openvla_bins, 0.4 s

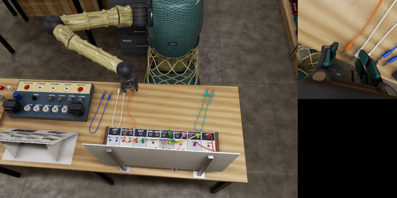R -115 -71 1467, 6 36 93, -99 13 1, 61. Base. Camera 2160, -7 -46 -88

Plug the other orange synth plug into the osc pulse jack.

130 132 133 115 153 176 138 128 128 128
